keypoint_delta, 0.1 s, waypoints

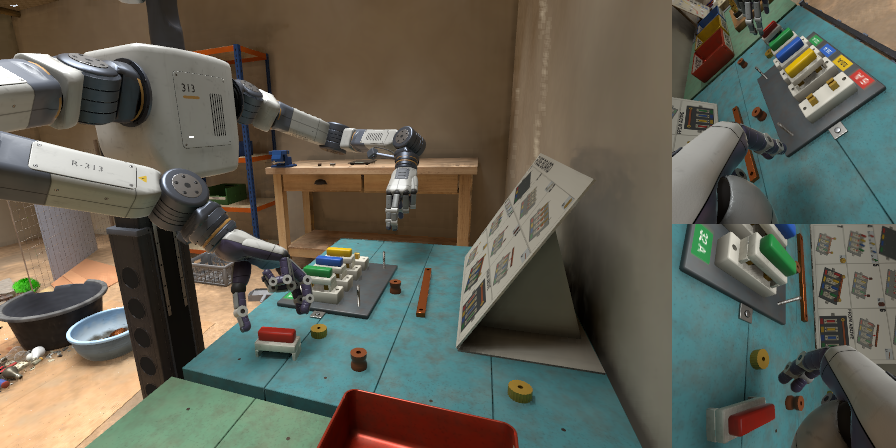R -107 270 509, 24 88 -42, 85 2 53, 78, tips 15 0 124, 24 93 126, 6 93 125, -10 41 66, -21 39 59. L 149 240 943, 0 100 0, 36 0 93, 96, tips 15 12 123, 23 -102 126, 6 -106 125, -10 -40 66, -21 -39 60. Base. Camera 1138, -1 25 97, 100 5 0

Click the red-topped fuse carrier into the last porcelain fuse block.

R501493479510516519489514561t500500500i500501500m500500500r500499500l501500500 L500500500500500500500500500t500500500i500496498m500500500r500500499l500500500 B500500500
